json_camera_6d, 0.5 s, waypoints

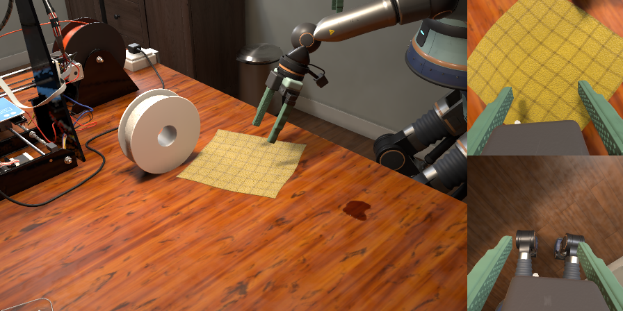R 293 -413 1584, 4 85 53, 3 -53 85, 80. L 73 -62 1302, -38 86 33, -35 -47 81, 80. Camera 1475, -4 -85 -53
{"right": {"position": [0.293, -0.413, 1.584], "rotation": [-0.999, 0.020, 0.043, 0.026, -0.528, 0.849], "gripper": 0.080}, "left": {"position": [0.073, -0.062, 1.302], "rotation": [-0.857, -0.195, -0.478, -0.347, -0.470, 0.812], "gripper": 0.080}}

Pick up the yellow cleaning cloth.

{"right": {"position": [0.293, -0.413, 1.584], "rotation": [-0.999, 0.020, 0.043, 0.026, -0.528, 0.849], "gripper": 0.080}, "left": {"position": [0.072, -0.055, 1.306], "rotation": [-0.849, -0.204, -0.487, -0.351, -0.472, 0.809], "gripper": 0.080}}
